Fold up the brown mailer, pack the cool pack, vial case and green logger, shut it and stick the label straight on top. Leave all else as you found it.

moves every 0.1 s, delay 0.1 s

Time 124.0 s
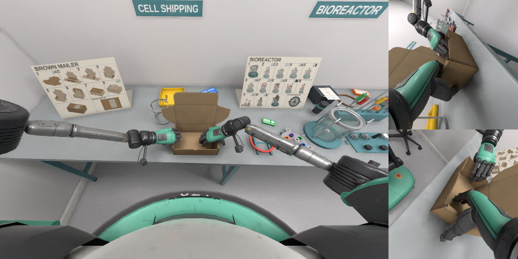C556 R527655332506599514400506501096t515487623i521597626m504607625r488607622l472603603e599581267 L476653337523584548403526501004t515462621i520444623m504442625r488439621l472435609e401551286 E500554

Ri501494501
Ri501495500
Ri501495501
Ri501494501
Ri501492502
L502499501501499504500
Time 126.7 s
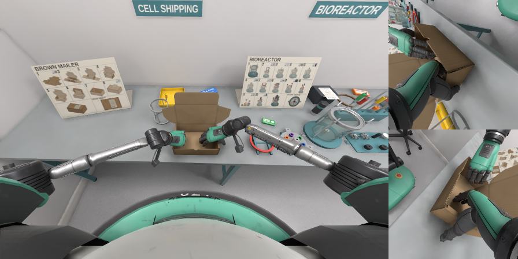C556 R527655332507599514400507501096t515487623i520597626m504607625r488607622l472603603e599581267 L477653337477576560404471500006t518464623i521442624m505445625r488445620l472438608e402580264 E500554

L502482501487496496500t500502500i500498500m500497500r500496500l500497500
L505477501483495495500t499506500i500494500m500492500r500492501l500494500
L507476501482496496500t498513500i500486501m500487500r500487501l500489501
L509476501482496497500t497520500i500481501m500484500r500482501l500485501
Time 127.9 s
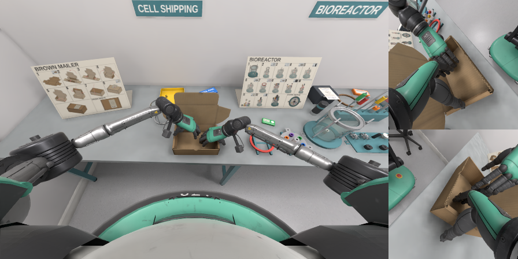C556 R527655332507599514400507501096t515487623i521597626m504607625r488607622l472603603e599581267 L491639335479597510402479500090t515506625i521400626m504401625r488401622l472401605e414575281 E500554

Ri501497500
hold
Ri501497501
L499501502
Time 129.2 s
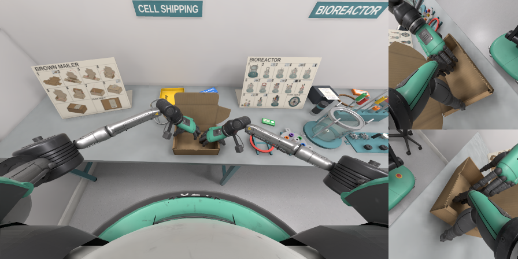C556 R527655332507599514400507501096t515487623i521596627m504607625r488607622l472603603e599581267 L491642335479597511402479500094t514510624i521401626m504401625r488400622l472400605e414576281 E500554

L496520501t502492502
Ri502497501 L496518501t503487503
Ri502495501 L501508500t504482505
Ri501496501 L503497499t503480505
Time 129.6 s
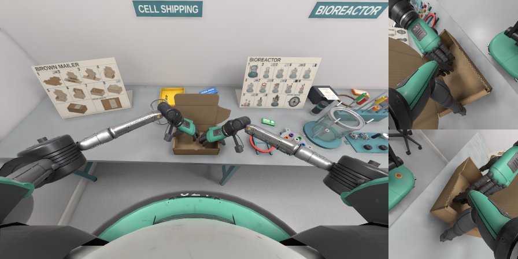C556 R527655332507599515400507501096t515487623i521596626m504607625r488607622l472603603e599581267 L490646336477597511403477500096t513517621i521401626m504401625r488400622l472400605e416577280 E500554

L504490499t503479504
L505484501t504479504
L506481501t503479504
L505487500t502481503
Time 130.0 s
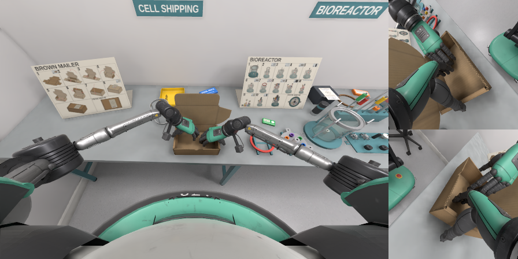C556 R527655332507599514400507501096t515487623i521595627m504607625r488607622l472603603e599581267 L489643335479597510402479500094t516510623i521401626m504401625r488400622l472400605e414576280 E500554

Ri501497501 Lt501491501
Lt498508499
Ri501496501 Lt498513499
Ri501498500 Lt498512498
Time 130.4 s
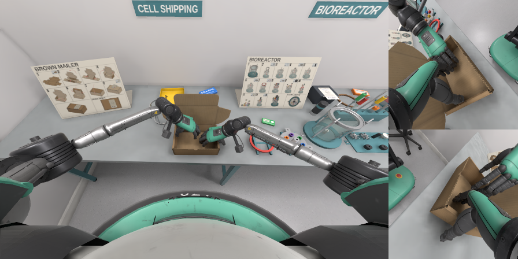C556 R527655332507599514400507501096t515487623i521597627m504607625r488607622l472603603e599581267 L490639335479597510402479500077t517494626i521401626m504401625r488400622l472400605e413576280 E500554

Ri501499500 Lt499506499
hold
Ri501500500
hold
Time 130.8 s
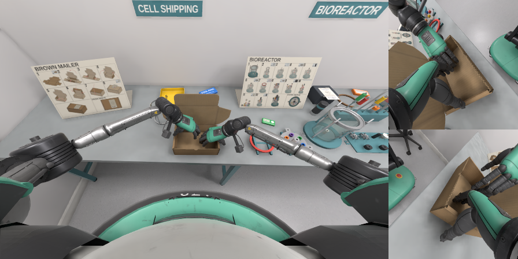C556 R527655332507599514400507501096t515487623i521597626m504607625r488607622l472603603e599581267 L490639335479597510402479500090t515506625i521401626m504401625r488400622l472400605e413576280 E500554

hold
Ri501499500
hold
Ri501498500
Ri501497501
hold
Ri501496501
Ri501496501
hold
Ri501496501
Ri501495501
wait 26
L494484503501500499500t500498500i500502500m500504500r500503500l500503501
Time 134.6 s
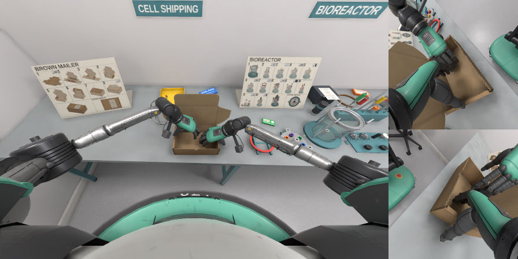C556 R527655332507599514400507501096t515487623i521596626m504607625r488607622l472603603e599581267 L490639335479597510402479500090t515506625i521401626m504401625r488400622l472400605e413576280 E500554

L488470504503499496500t500492500i500508500m500509500r500509500l500507503
L485476502505498491500t500489500i500511500m500512500r500512500l500508504
L485491499507497487500t500490499i500510499m500512500r500512500l500507503
L486498498509497485500t500491499i500510499m500512500r500512500l500510502
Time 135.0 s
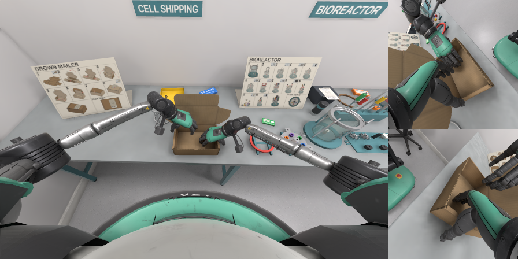C556 R527655332507599514400506501096t515487623i521596626m504607625r488607622l472603603e599581267 L487631335486598514401486498075t515499625i521408626m504409625r488408622l472406607e407573277 E500554

L486498497510497484500t500490500i500511500m500512500r500512500l500512501
R503509500 L486499497510497485500t500488500i500513500m500512500r500512500l500509500
R503507501 L486499498509497485500t500488500i500512500m500512500r500512500
R502505501500499495500 L487499498509497484500t500490500i500507500m500505500r500505500l500506499
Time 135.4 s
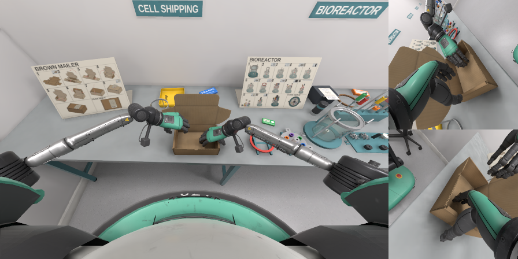C556 R527655332507599514400507501096t515487623i521596626m504607625r488607622l472603603e599581267 L482629334507596528401509493049t515487624i521422625m504424625r488423622l473420610e395572265 E500554

R502503502 L487500497509497484500t500492500i500504500m500504500r500504500l500508499
R502500502 L486500497509497485500t500498500i500503500r500502500l500503500
R502497503500500497500 L487500497509496485500i499500500m499500500l500504500
R501487502 L489500496507494486500t500495499i500504500m500502500
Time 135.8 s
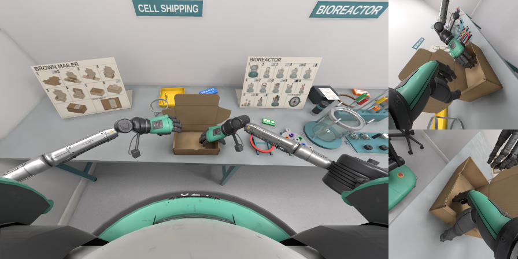C556 R527654332509599514400509500096t515487623i522596626m504607625r488607622l472603603e599580267 L477628333527587541406533492031t515476624i521430625m504431625r488430622l473427609e389571252 E500554

R500476501i499502500 L492501495504492487500t500498500i500501500m500501500l500502500
R500470500i499510498 L496500493500489489500t500495499i500503499l500501500
R500470500i500512497 L499500491497486490500t500501500i500499500
R500470500i500510497 L501500491495485490500
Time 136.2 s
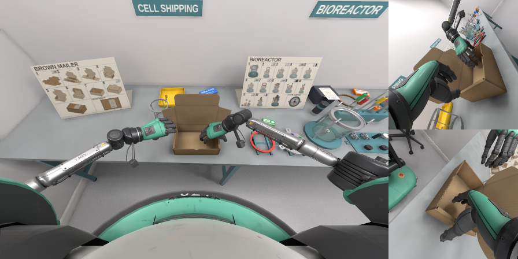C556 R528646332510598514401511500096t515487623i521595627m504607625r488607622l472603603e601578268 L474628331537578550416551483027t515474624i521432625m504432625r488431622l473429609e389576240 E500554

R499474501 L502500491495485490500i500499501
R492485503499500497500 L502500491495486490500
R484497506498500493500i500501500 L501500491494486490500
R480504507497500493500e478502521 L502500492493485491500
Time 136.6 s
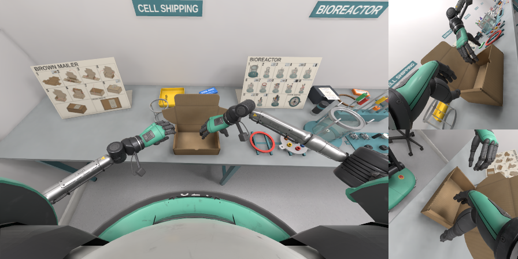C556 R526636333512598514401512500096t515487623i521605624m504607625r488607622l472603603e602575270 L474627327538576553430561462028t515475624i521432626m504432625r488431622l473429609e392580230 E500554

R480505506498500494500 L504500492492486493500
R482504503499500496500 L506500492490487494500
R485504501 L507500493489487495500
R491506500 L508500493489487496500
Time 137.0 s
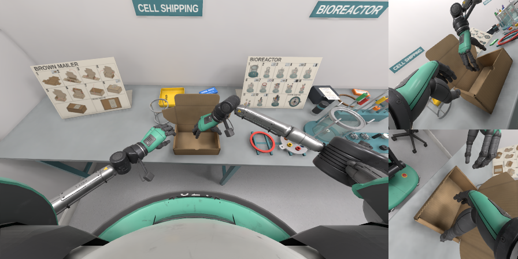C556 R518637335521597511402521499096t515487623i521606624m504607625r488607622l472603603e593576277 L476627324536578551448562441028t515475624i521432626m504432625r488431622l473429609e392579226 E500554

R497507500 L508501492488487496500
L507501492488487495500
L507501492488487495500
R500500499 L508502493488487495500
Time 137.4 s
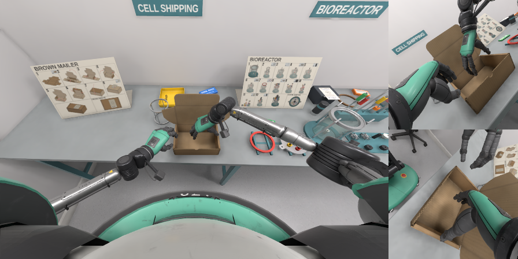C556 R516639335521597511402521499096t515487623i521606624m504607625r488607622l472603603e591577278 L478628320532584543465553422028t515475624i521432626m504432625r488431622l473429609e390578230 E500554

L508504494487488495500
L509506495487489495500
L509509495487489495500
L509511495487489495500
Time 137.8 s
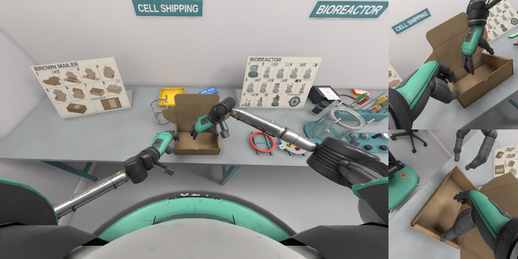C556 R516639335521597511402521499096t515487623i521606624m504607625r488607622l472603603e591577278 L482630317532589532484538409028t515475624i521432626m504432625r488431622l473429609e394582231 E500554

L509512496487490495500
L506515500492493497500
L502520504
L500523505500500500500
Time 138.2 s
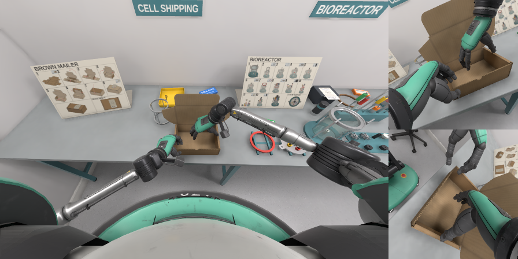C556 R516639335521597511402521499096t515487623i521606624m504607625r488607622l472603603e591577278 L485637316534592521500522403028t515475624i521432626m504432625r488431622l473429609e401589231 E500554

L500521505e505504503
L500516502l499500500
hold
Lr498498500
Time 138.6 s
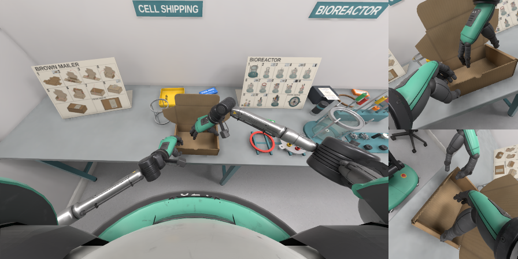C555 R516639336521597511402521499096t515487623i521606624m504607625r488607622l472603603e591577279 L486641319533591524500525403028t515475624i521432626m504432625r489432621l474429609e403590232 E500554

Ll497501501
hold
Lr498498501l496500501
R500501503
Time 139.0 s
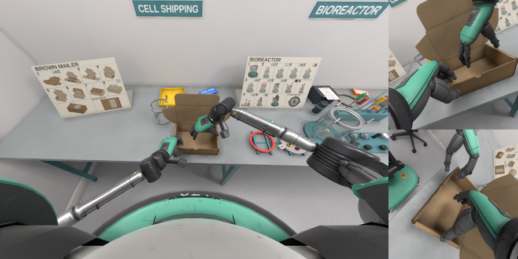C556 R516639336521597511402521499096t515487623i521606624m504607625r488607622l472603603e591577279 L486641318532591525500526403028t515475624i521432626m504432625r488432621l474429609e403590232 E500554

R500501504
Lr498498501
Ll496500502
hold
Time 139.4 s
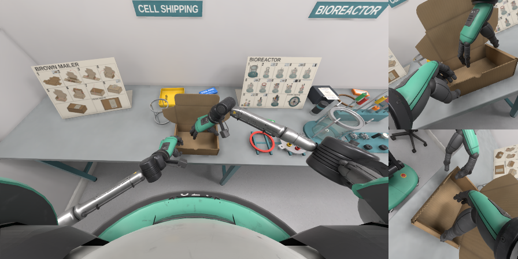C556 R516639336521597511402521499096t515487623i521606624m504607625r488607622l472603603e591577279 L486641318532591525500526404028t515475624i521432626m504432625r488432621l473429609e403590232 E500554

hold
R501502502500502500500 L499511500l497503500
R502505502500504500500 L499510500l498504500
R501510501 Ll498505500
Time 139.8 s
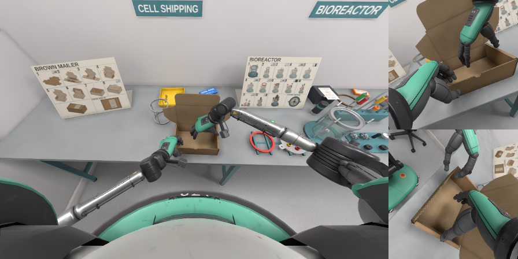C556 R516640336521597511402521501096t515487623i521606624m504607625r488607622l472603603e591577278 L486641318532592525500526403028t515475624i521432626m504432625r487430622l470425610e403590231 E500554

R500514501 Lr499500501l498507500
R500516501 Lr499501500l499507500
R501518501t500504501 Ll499508500
R503517501t501507503 Ll499508499
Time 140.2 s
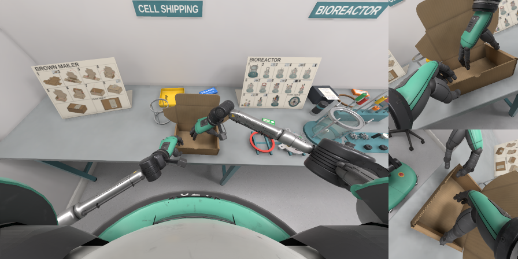C556 R516643336522597511403522503096t514481620i521606624m504607625r488607622l472603603e590579278 L486642318533592523500525403028t515475624i521432626m504432625r487429622l469429610e403590232 E500554

Rt501511504 Lr499502500l501505499
Rt502513504 Lr499503500l502503499
Rt503516506 Ll503501500
Rt503518506 Ll503499500
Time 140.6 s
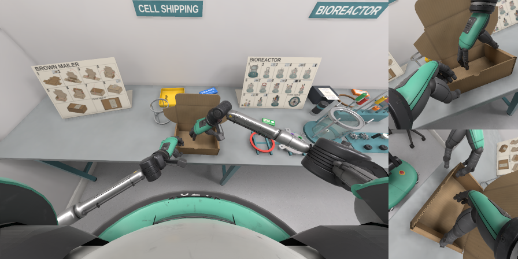C556 R516644337525596511403525504096t514479619i521606624m504607625r488607622l472603603e589579279 L486642318534591523499524403028t515475624i521432626m504432625r488429622l468434609e403590232 E500554

R506513500t503519506 Lr498503500l504499500
R506511500t503521507 Lr498504500l504498500
R506505500t503522507 Ll505498500
R505497501t503523507 Lr498505499l506498500
R503491501t503522506 Ll506497500
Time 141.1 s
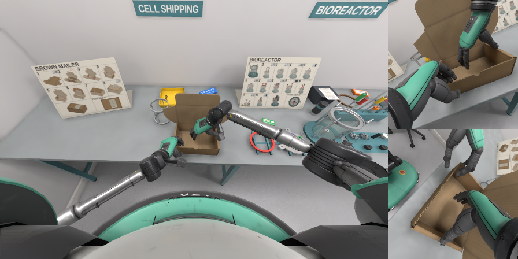C556 R516643336525596511403525504096t514485622i521606624m504607625r488607622l472603603e590578279 L486642318533591523499524403028t515475624i521432626m504432625r488430622l468433609e403590232 E500554

R501487500 Ll507497500
R499491500t502510502 Ll509495500
Rt499490497 Lr497504500
Rt498485496 Ll510494500
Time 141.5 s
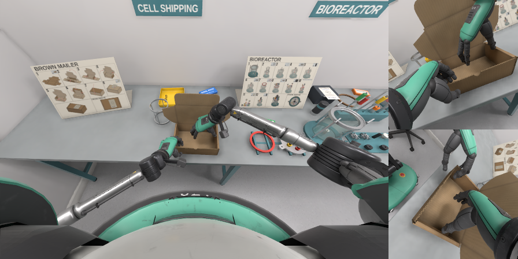C556 R517639336522597511402522503087t517504627i521606624m504607625r488607622l472603603e591577278 L486642318533592523500524403028t515475624i521432626m504432625r488431621l468433609e403590232 E500554

Rt498485496 Ll511494499
R500500501 Ll511493499
Ll511493499
R500499500 L499504500l512493499
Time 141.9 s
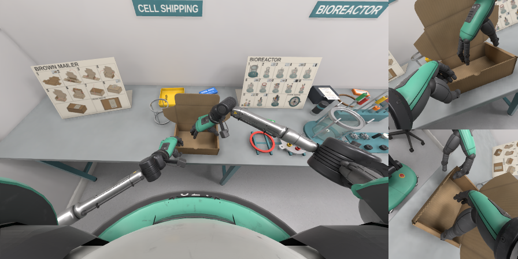C556 R517639336521597510402521503096t515489623i521606624m504607625r488607622l472603603e591577278 L486642318533592523500524403028t515475624i521432626m504432625r489430622l469431609e403590232 E500554

Lr496505499l511493499
R500500500 Lr496506499l513492498
Ll511492499
Ll512492499
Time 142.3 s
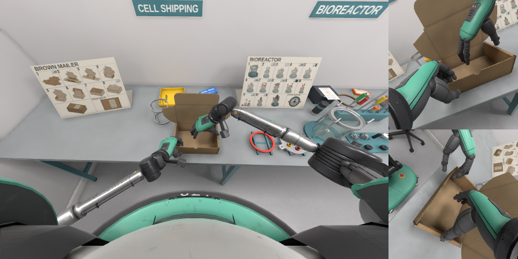C556 R517639335521597510402521503096t515488623i521606624m504607625r488607622l472603603e592577278 L486642318533592523500524403028t515475624i521432626m504432625r489430622l470430609e403590232 E500554

hold
Lr495508498
Ll512493498
Ll513493498
Lr495508498l513492498
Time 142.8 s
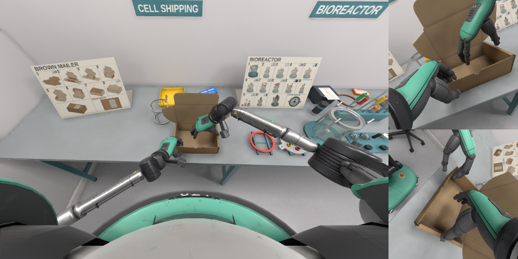C556 R517639335521597510402521503096t515488623i521606624m504607625r488607622l472603603e592577277 L485642318533592523500524403028t515475624i521432626m504432625r489430621l470430609e403590232 E500554

Lr495509499
Ll514492498
hold
hold
Lr495510498
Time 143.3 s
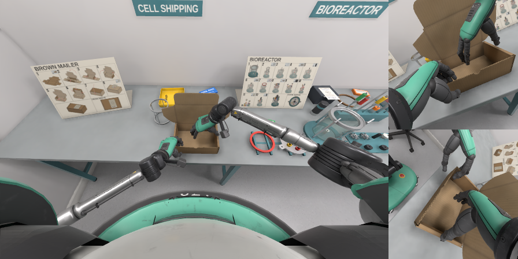C556 R517639335521597510402521503096t515488623i521606624m504607625r488607622l472603603e592577277 L486642318533592523500524403028t515475624i521432626m504432625r489430622l470430609e403590232 E500554

Ll514493499
Ll513493499
Lr494511498
Ll512493499
hold
Ll512493499
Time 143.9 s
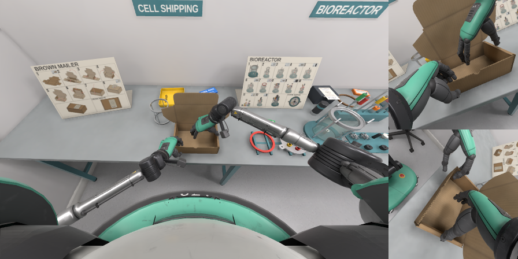C556 R517639335521597510402521503096t515488623i521606624m504607625r488607622l472603603e592577278 L485642318533592523500524403028t515475624i521432626m504432625r488430622l469430609e403590232 E500554

Lr495511498l512493499
Ll512493498
Ll511493499
hold
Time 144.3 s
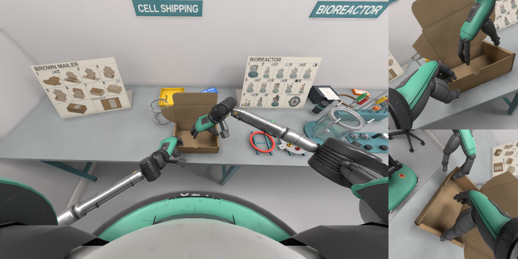C556 R517639335521597510402521503096t515488623i521606624m504607625r488607622l472603603e592577277 L485642318533592523499524403028t515475624i521432626m504432625r487431622l469431609e403590232 E500554

Ll511493499
R501497500500500501500t500509501i500492501m500495500r500496500l500497502 L500505500l510494499
R505486500503500504500t500515501i500486501m500489500r500490500l500492504 L501506502498501498500l511493499
R509479500506500508500t500517501i500485501m500487500r500489500l500490505 L502507503l510493499
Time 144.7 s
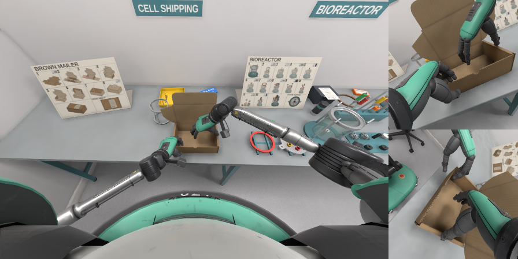C556 R518636335519597512402519503089t515496624i521598625m504602625r488603622l472599605e594577276 L486642318533592523499524403028t515475624i521432626m504432625r486433621l468432609e403590232 E500554

R513483499509499511500t500514500i500487500m500487500r500489500l500490504 L501508504498501498500r497509498
R516491498510499514500t500514500i500487500m500487500r500489500l500488502 L501509505r497507498l509491500
R518495499511499515500t500514500i500488500m500488500r500489500l500489501 L501509504497501498500l509491500
R518496499511499515500t500514500i500488500m500488500r500489500l500488500 Lr497505499
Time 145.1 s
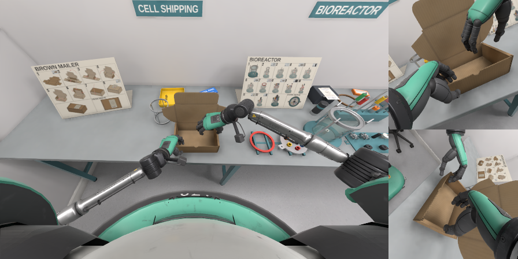C556 R522631335502597525400502503059t515511624i521583625m504587625r488590622l473586609e603575269 L486642320533592523498525403028t515475624i521432626m504432625r487435621l468433608e403590234 E500554

R517497499511499515500t500511500i500488500m500488500r500488500l500488500 Ll508491501
R517497499511499515500t500507500i500495500m500488500r500488500l500494500 Lr497503499l507491501
R517496500512499515500t500501500i500495500m500490500r500488500l500495500 Lr497503500
R515496500511500515500t500501500i500497500m500496500r500494500l500497500 L499508501r497502500l507491501
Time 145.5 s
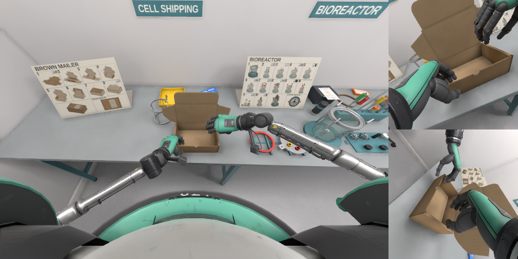C556 R530628335479588543403477499032t515524624i521571625m504571625r488574622l473574609e615571254 L487642320533592522498524403028t515475624i521432626m504432625r486435620l467431609e403590234 E500554

R509495500508504514500t500499500i500498500m500501500r500495500 Ll507492500
R502493500505508513500t501510498i500495499m500499500 L499508501r497501500
R495490499502512512500t500501500i500499500 Ll507494500
R491489499499515511500t500505499i500497499 Lr497500500
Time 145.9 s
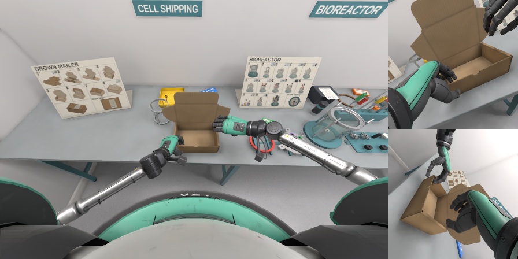C556 R532625334468579553408460504026t516527623i521567625m504570625r488569622l473571609e616573246 L487642320533592522498524403028t515475624i521432626m504432625r486434621l466429609e403590234 E500554

R490489499498516510500t499496501i500502500m499500500 Ll508495500
R490489499498515511500t499498501m500500501 Lr497500501
R490489500499515511500i500502501
R489489499499516511500m500499500 Lr498500501l509497500
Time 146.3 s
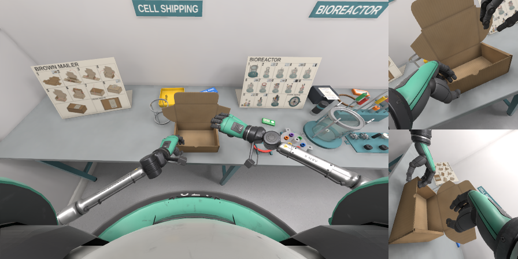C556 R527619333468574559422444528028t515525624i521568625m504569626r488569622l473571609e618571242 L487642320534592522498524403028t515475624i521432626m504432625r486433621l466427610e403590234 E500554

R489488499499516511500 Ll509498500
R490487500498515510500 Ll509499499
R491485501495514509500 Lr498500501
R494481503491512508500 Lr499499501l510499499
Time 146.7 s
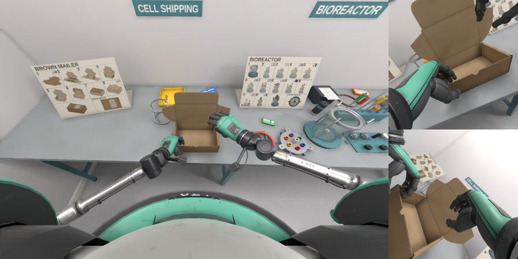C556 R523614333470571564437435543028t515525625i521568626m504568625r488569622l473571609e619569245 L487642320534592522498524403028t515475624i521432626m504432625r486433622l466427609e403590234 E500554

R496477505488510506500 Ll510500500
R497475506485509505500 Ll510501500
R497475507483509505500 Lr498499500l510502500
R498475507483508505500 Lr498498500l510502499
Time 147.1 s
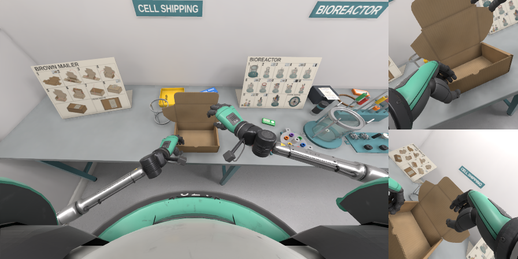C556 R522604334473580553451441564028t515525625i521568625m504568625r488569622l473571609e620564251 L487643320534592522498524403028t515475624i521432626m504432625r487432622l467427609e403590234 E500554

R498474506483508505500 Ll511502499
R498474506483508505500
R497474506483508505500 Ll511503499
R498474507483509505500 Lr497497501l511503499
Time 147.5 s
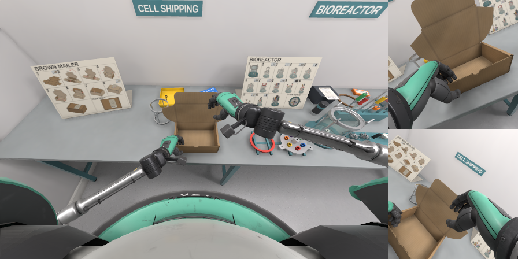C556 R521592336472590533466458584028t515525625i521568625m504568625r488569622l473571609e620557261 L486643320534592522498524403028t515475624i521432626m504432625r488433621l468427609e403590234 E500554

R498475507484509505500 Ll512504499
R498478510485509505500 Lr497496501
R499486520487511506500 Lr496496501
R499493530490514507500 Ll512505499
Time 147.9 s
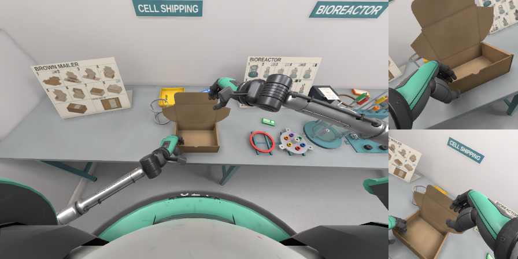C556 R520583338468593519479474594028t515525625i521568625m504568625r488569622l473571609e618555267 L486643320534592522498524403028t515475624i521432626m504432625r489432621l469427609e403590234 E500554

R499499536492515507500e482506522 Ll513505499
R499500534493514506500 Ll513506499
R499501520496508503500 Lr495496501
R500500507 Ll513506498
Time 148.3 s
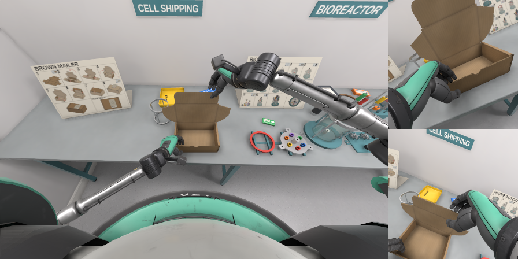C556 R520582352463592515501485599028t515525625i521568626m504568625r488569622l473571609e610558276 L486643320533592522498524403028t515475624i521432626m504432625r489432621l469428609e403590233 E500554

Lr494495501l512507498
Ll514507498
R499503502t500505500i500496500m500496500r500495500l500496500 Lt500498501i500505500m500504500r497501501l507503500
R496511506t500506500i500495500m500495500r500494500l500495500 L501506501t500497501i500506500m500505500r498504500l504502500
